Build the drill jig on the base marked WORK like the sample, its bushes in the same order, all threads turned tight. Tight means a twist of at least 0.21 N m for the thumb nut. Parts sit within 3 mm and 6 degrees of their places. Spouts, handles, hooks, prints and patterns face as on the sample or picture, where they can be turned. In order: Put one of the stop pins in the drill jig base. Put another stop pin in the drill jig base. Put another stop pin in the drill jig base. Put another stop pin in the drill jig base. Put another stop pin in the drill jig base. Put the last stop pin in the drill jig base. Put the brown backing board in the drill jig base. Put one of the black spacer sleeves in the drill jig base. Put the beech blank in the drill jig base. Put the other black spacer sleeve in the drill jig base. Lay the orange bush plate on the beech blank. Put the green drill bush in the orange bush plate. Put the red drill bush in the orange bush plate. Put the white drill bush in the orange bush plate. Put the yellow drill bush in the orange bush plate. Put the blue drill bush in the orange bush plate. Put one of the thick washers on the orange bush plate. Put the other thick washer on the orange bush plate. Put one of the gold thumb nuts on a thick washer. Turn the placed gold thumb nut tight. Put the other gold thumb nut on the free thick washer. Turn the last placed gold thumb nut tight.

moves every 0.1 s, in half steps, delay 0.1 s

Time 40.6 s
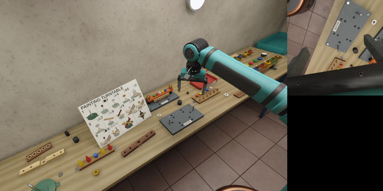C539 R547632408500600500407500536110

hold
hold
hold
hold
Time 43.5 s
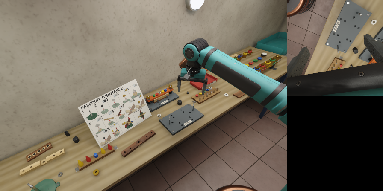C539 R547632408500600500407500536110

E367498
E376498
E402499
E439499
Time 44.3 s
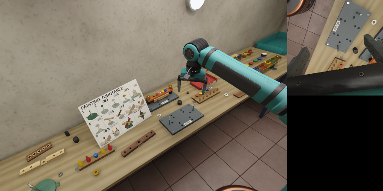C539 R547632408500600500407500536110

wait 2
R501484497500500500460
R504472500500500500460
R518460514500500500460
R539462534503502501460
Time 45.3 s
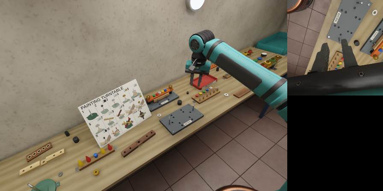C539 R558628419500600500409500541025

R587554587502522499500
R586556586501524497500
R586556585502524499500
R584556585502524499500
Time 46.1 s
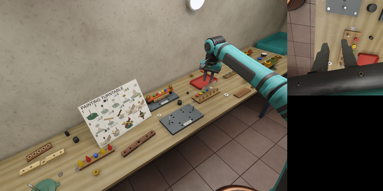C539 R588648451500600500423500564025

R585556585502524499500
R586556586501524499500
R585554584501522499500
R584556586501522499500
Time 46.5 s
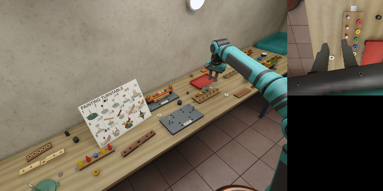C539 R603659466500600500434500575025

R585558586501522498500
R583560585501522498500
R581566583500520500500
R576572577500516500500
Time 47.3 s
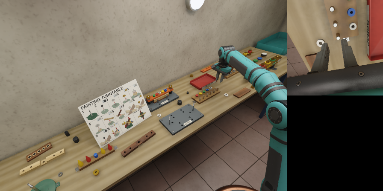C539 R629685494499600500450500586025

R510556506
R504536500
R501516498500500500500
hold
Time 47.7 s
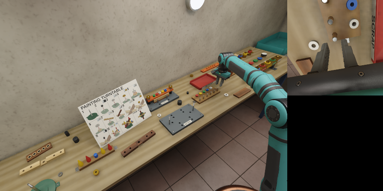C539 R631695496500600500450500587025

hold
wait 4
R502494497
hold
hold
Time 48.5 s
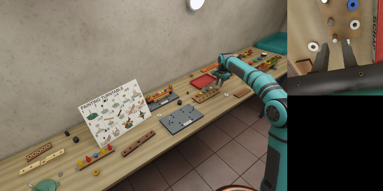C539 R631695496500600500450500587025

hold
R500508496
R500520496
R500540496
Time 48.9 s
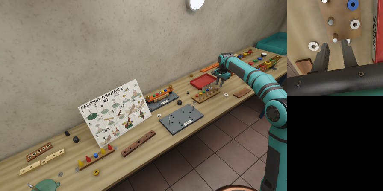C539 R631696496500600500450500587025

R501550498
R501548498
R501532498
R502514497
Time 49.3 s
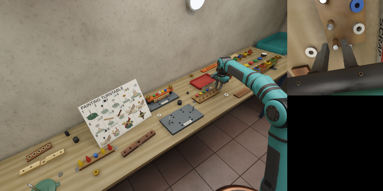C539 R631704496500600500450500587025

hold
R501498498
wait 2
R501496498500500500474
hold
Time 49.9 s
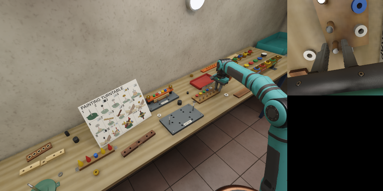C539 R631706496500600500450500587025

hold
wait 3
R502492497
R502482497
R501462498
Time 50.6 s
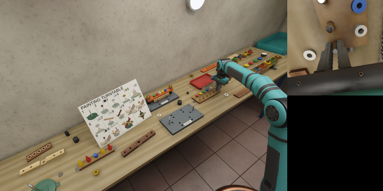C539 R631705496500600500450500587010

R499436497
R488416489
R469406473
R445416452
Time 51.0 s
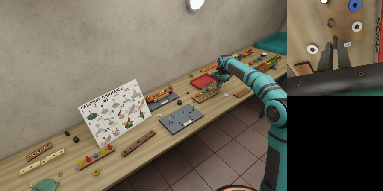C539 R630695495500600500450500587010

R422434434
R406456423
R399470419
R397478418
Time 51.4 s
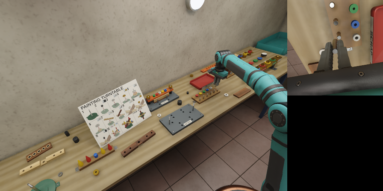C539 R616684484500600500450500587010

R397480418
R398482416
R398480416
R400480417
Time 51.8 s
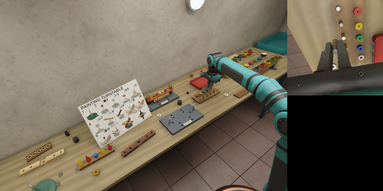C539 R597681470500600500450500587010

R399482419
R397482418
R397482418
R401492420
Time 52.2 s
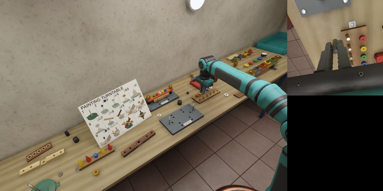C539 R579678455500600500450500587010

R406512423
R423546437
R449578457
R476594477
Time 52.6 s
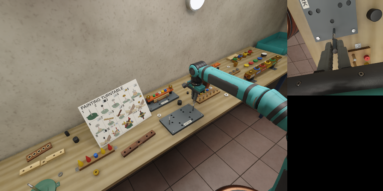C539 R563682443500600500450500587010

R492592491
R499568497
R501546498
R502524497
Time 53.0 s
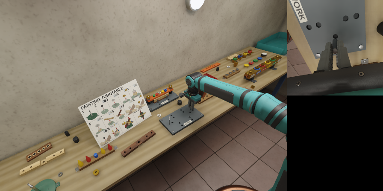C539 R561698441500600500450500587010

hold
hold
hold
R501502498
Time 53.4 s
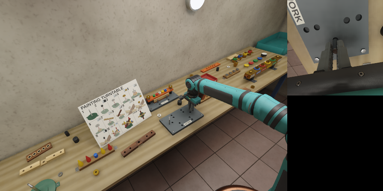C539 R561700441500600500450500587010

R501508498
R501512498
R501514498
R501516498
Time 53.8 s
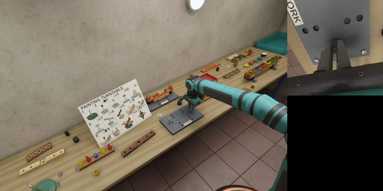C539 R561702441500600500450500587010

R501518498
R501520498
R501518498
R501516498
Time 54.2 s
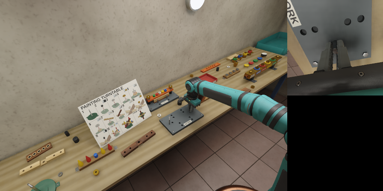C539 R561705441500600500450500587010

R501510498
R501504498
R501498498
R501496498
hold
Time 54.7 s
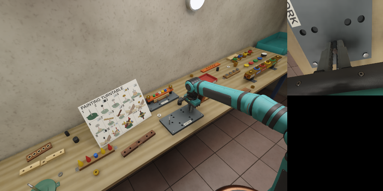C539 R561705442500600500450500587010

hold
R502496497502500501515
hold
hold
hold
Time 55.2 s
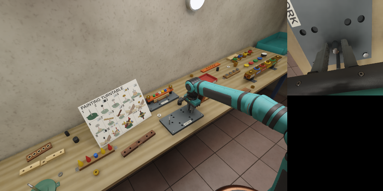C539 R561704441500600500450500587025

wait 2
R499492497
R499482497
R501464498
R501440498
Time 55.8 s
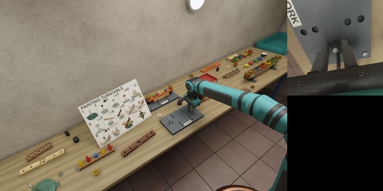C539 R561702441500600500450500587025

R503414502
R509394505
R521392519
R538402538
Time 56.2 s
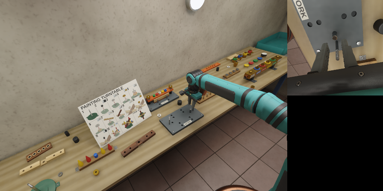C539 R563686443500600501450499587025

R555434560
R571470578
R580502586
R582522589
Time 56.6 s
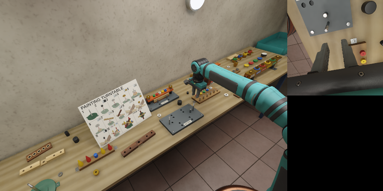C539 R575679457499600500450500587025

R576534584
R567550571
R549560551
R530564529
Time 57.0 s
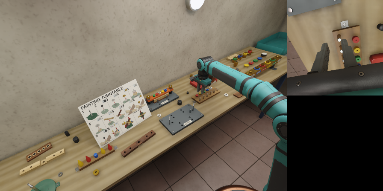C539 R586687469499600500450500587025

R514554512
R505540503
R503524499
hold
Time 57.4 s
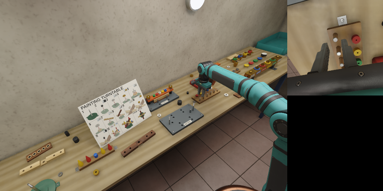C539 R587695471499600500450500587025

hold
hold
R499506497
R499520497
R501538498
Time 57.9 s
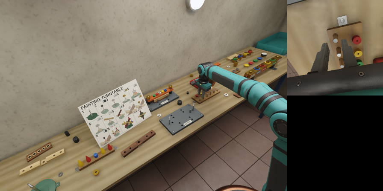C539 R587696471500600500450500587025

R501548498
R501544498
R501532498
R501514498
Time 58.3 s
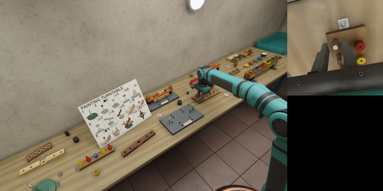C539 R587704471500600500450500587025

hold
hold
hold
R501496498500500500474
hold
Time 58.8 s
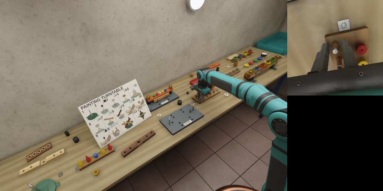C539 R587706471500600500450500587025

hold
R500498496
hold
hold
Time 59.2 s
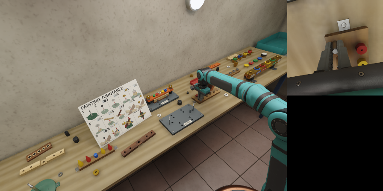C539 R587706471500600500450500587010

R501492498
R501484498
R501464498
R502440497
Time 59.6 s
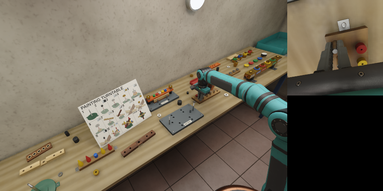C539 R587704471500600500450500587010

R493416492
R476402482
R451410465
R424432447
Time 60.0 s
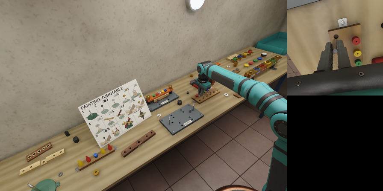C539 R584689468500600500450500587010

R406458434
R397476427
R395488426
R394494427
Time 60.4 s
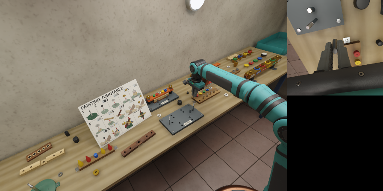C539 R566683457500600500450500587010

R394496427
R394498427
R395504426
R395512426
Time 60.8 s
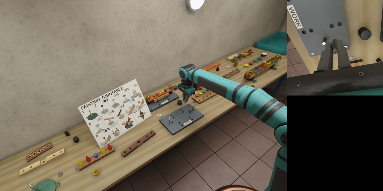C539 R547684444500600500450500587010

R403526432
R414546441
R439560458
R467568474
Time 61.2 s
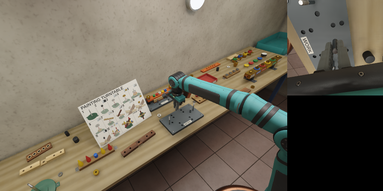C539 R531691433500600500450500587010

R490558490
R500542496
R501524498
hold
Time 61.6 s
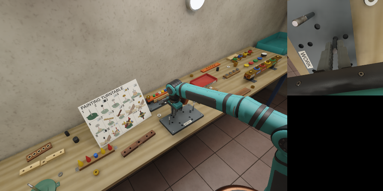C539 R530700432500600500450500587010

R501500498
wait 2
R501502498
R503506499
R503512499
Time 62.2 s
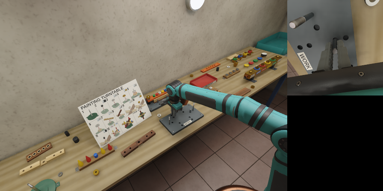C539 R530701432500600500450500587010

R501514498
R501518498
R501518498
R501520498
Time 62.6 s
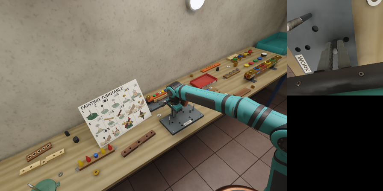C539 R530704433500600500450500587010

R501520498
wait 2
R501504498
R501498498
hold
